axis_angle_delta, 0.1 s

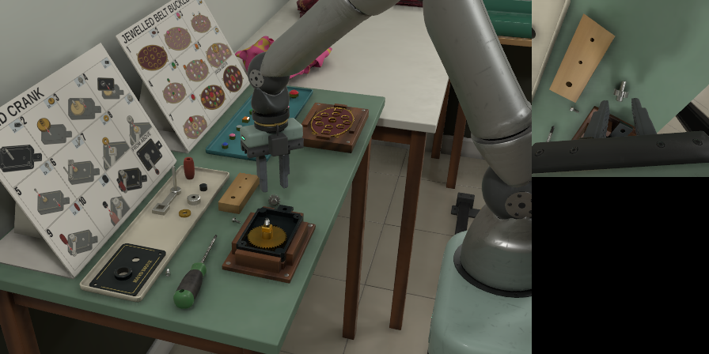R 478 -62 54, -6 7 -100, -78 -63 0, 31. Camera 129 976 729, 28 -81 -52, -95 -32 -1

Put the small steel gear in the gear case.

position: -0.4 0.5 0.1; rotation: 0.14 0.18 0.97 24.1
